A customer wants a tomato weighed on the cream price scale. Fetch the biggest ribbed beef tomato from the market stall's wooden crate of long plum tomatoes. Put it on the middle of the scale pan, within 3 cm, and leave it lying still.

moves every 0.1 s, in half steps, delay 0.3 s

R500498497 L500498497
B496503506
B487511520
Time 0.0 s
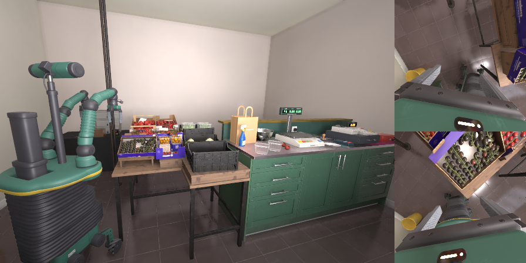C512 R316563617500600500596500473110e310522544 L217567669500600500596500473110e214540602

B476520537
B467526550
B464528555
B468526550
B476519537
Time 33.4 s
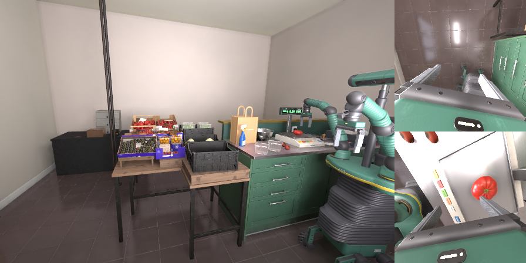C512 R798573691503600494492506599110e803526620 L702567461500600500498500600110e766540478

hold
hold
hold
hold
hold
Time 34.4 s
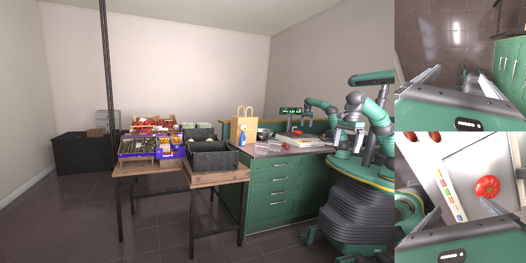C512 R798573690503600493492507599110e804526619 L702567461500600500498500600110e766540478

hold
hold
hold
hold
hold
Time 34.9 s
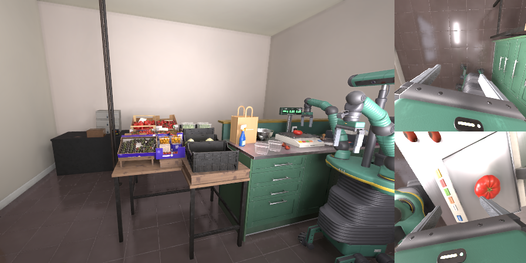C512 R798573690503600493492507599110e804526619 L702567461500600500498500600110e766540478

done
